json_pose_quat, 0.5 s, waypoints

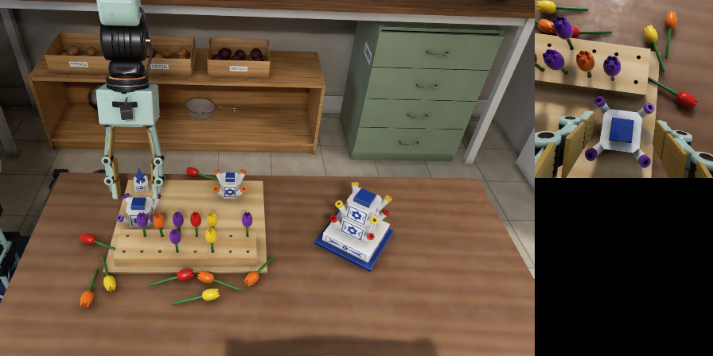R 565 -183 109, -1 -34 -94, -100 3 0, 78. Base. Camera 792 -1002 870, 8 74 -66, 100 -6 5
{"arm": {"position": [0.565, -0.183, 0.109], "rotation": [0.125, 0.687, -0.705, 0.121], "gripper": 0.078}, "base": [0.000, 0.000, 0.000]}

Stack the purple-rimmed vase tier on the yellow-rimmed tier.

{"arm": {"position": [0.566, -0.183, 0.059], "rotation": [0.125, 0.690, -0.702, 0.122]}}
